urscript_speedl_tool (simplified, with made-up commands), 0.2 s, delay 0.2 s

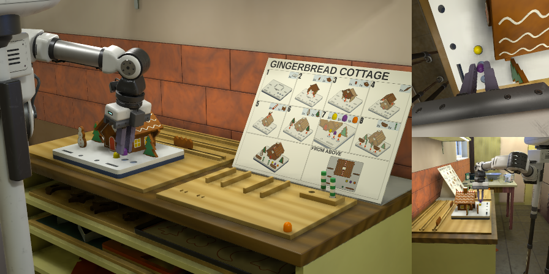R -216 445 1584, -18 97 17, 69 0 73, 14. Base. Camera 1360, -1 26 97, 100 2 0

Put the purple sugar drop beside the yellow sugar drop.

speedl(in_tool([-0.002, 0.002, 0.006, 0.00, 0.00, 0.00]), a=5)
rq_move(237)
set_base([0.000, 0.000, 0.00])
